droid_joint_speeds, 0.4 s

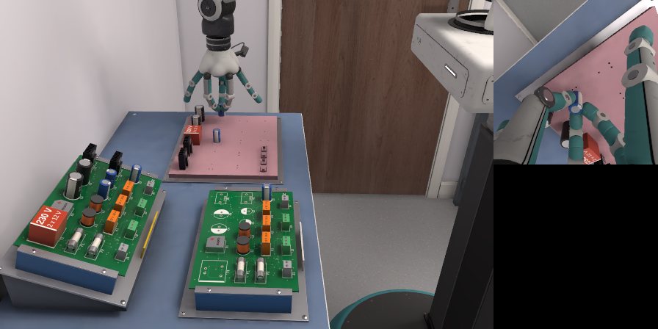R joints 26 53 91 0 37 -115, 583 -251 49, 0 0 -100, 0 100 0, 13, tips 0 -14 147, 97 -32 142, 9 12 146, -8 12 146, -95 -31 142. Torso joints 816. Base. Camera 455 846 516, 5 -86 -51, -100 -5 -1

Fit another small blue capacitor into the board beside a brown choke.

[-0.30, -0.32, 0.45, 0.00, -0.13, 0.30, 1.00, 0.000, 0.004, -0.003, 0.000, 0.000, 0.000, 0.000, -0.002, -0.002, 0.001, -0.002, -0.003, 0.008, 0.003, 0.004, 0.000, 0.000, 0.000, 0.000]
